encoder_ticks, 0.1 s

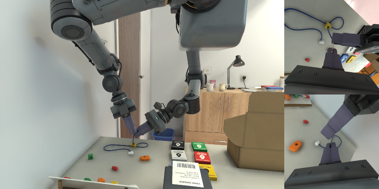R joints -13 30 -77 110 52 -16 146, 256 -8 71, 80 38 -48, 60 -55 57, 4. L joints 77 9 -115 99 -68 7 -75, 264 29 100, -40 5 -92, -89 -27 37, 3. Torso joints 536. Base. Camera 104 740 380, 17 -97 -18, -99 -17 0
1902,2387,1173,3298,2636,1862,3704,4,2927,2148,738,3171,1270,2126,1189,3,536,0,0,2048

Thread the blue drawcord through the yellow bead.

1902,2387,1173,3297,2636,1862,3704,0,2926,2148,738,3170,1270,2126,1189,43,536,0,0,2048
